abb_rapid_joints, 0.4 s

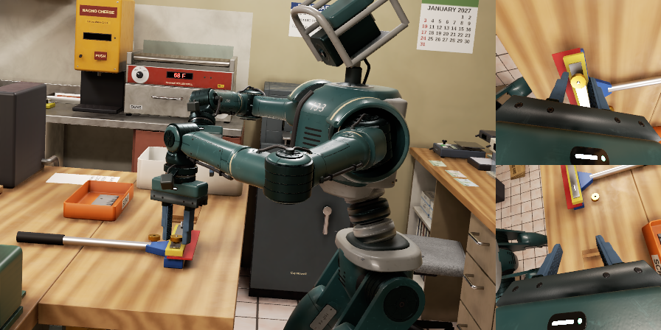R joints 81 67 -77 129 -75 57 -23, 371 -119 137, 10 65 -75, 99 -16 0, 64. L joints 79 49 -79 109 -96 95 114, 436 206 57, 0 0 -100, 82 -57 0, 37. Torso joints 385. Base. Camera 565 1830 518, -16 -97 -18, -99 15 7
T_ROB_R: MoveAbsJ [80.9,67.1,-76.9,128.7,-74.5,57.2,-23.1], vmax, fine, tool0;
T_ROB_R: g_MoveTo 63.9;
T_ROB_L: MoveAbsJ [78.9,49.4,-79.0,109.0,-95.9,94.6,113.6], vmax, fine, tool0;
T_ROB_L: g_MoveTo 36.8;
Set_torso [385.2];
Set_base [0.0,0.0,0.0];

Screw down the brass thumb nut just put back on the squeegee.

T_ROB_L: MoveAbsJ [78.7,49.4,-78.8,109.0,-96.0,94.8,117.4], vmax, fine, tool0;
T_ROB_L: g_MoveTo 19.4;
Set_base [-0.3,-0.2,0.0];
